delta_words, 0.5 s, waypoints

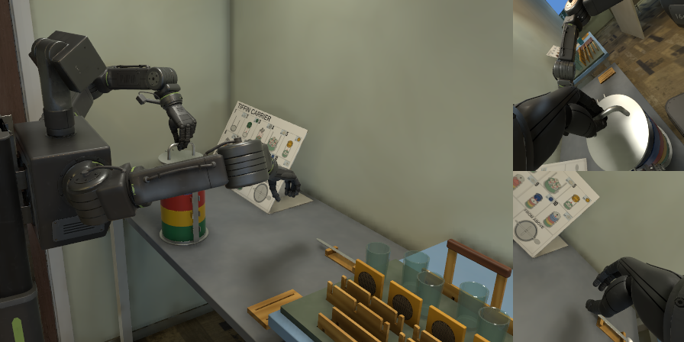R 86 660 1432, 16 98 13, 74 -21 64, 24, tips 13 21 104, 17 58 105, 4 58 105, -10 58 102, -23 60 92. L -208 539 1491, 0 100 -1, -69 1 73, 0, tips 14 -38 103, 19 -44 105, 7 -42 104, -9 -36 47, -18 -35 43. Base. Camera 820, 1 38 93, 100 -2 0

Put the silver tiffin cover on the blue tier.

R right 0t500499500l500500500 L down 26t502487494i499507497m498507496r500500499l500500500 B500500500
